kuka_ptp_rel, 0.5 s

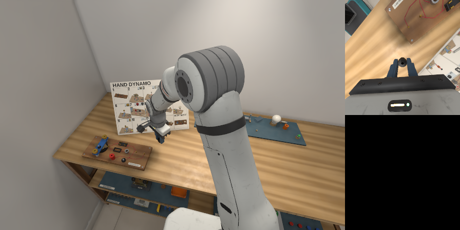R joints -42 33 108 -1 39 -104, 443 337 93, 1 0 -100, 56 83 0, 23. Torso joints 556. Base. Camera 3 169 730, 69 16 -71, 23 -97 0

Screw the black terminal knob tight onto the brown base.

PTP_REL {A1 -9.77, A2 1.67, A3 -3.52, A4 0.85, A5 1.87, A6 -25.41}
GRIP(0.0)
